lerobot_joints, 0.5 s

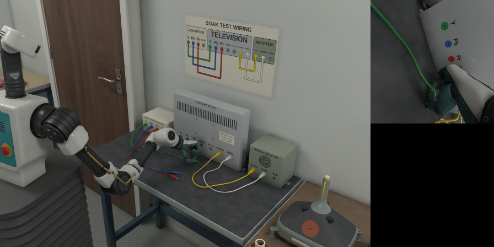R joints 24 18 87 -10 -64 -8, 567 -445 783, 4 -53 -85, 100 -1 5, 6, tips 17 30 106, 18 59 109, 6 43 74, -10 40 66, -22 39 59. Torso joints 272. Base. Camera -752 -1034 1703, 81 39 -44, 44 -90 0
{"j1.pos": 24.1, "j2.pos": 18.0, "j3.pos": 87.1, "j4.pos": -10.0, "j5.pos": -64.0, "j6.pos": -8.3, "grip.pos": 6, "thumb_x.pos": 17.0, "thumb_y.pos": 29.9, "thumb_z.pos": 106.3, "index_x.pos": 18.1, "index_y.pos": 58.6, "index_z.pos": 109.2, "middle_x.pos": 6.1, "middle_y.pos": 43.2, "middle_z.pos": 74.0, "ring_x.pos": -9.8, "ring_y.pos": 40.0, "ring_z.pos": 65.9, "little_x.pos": -21.5, "little_y.pos": 39.0, "little_z.pos": 59.4, "t1.pos": 272.2, "forward.pos": 0.0, "left.pos": 0.0, "turn_left.pos": 0.0}

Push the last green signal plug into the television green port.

{"j1.pos": 23.6, "j2.pos": 18.0, "j3.pos": 86.7, "j4.pos": -9.9, "j5.pos": -64.1, "j6.pos": -8.4, "grip.pos": 0, "thumb_x.pos": 20.2, "thumb_y.pos": 53.6, "thumb_z.pos": 93.1, "index_x.pos": 23.3, "index_y.pos": 35.2, "index_z.pos": 91.9, "middle_x.pos": 6.1, "middle_y.pos": 43.2, "middle_z.pos": 71.0, "ring_x.pos": -9.8, "ring_y.pos": 40.0, "ring_z.pos": 62.9, "little_x.pos": -20.5, "little_y.pos": 39.0, "little_z.pos": 56.4, "t1.pos": 272.0, "forward.pos": -0.1, "left.pos": 0.0, "turn_left.pos": 0.0}
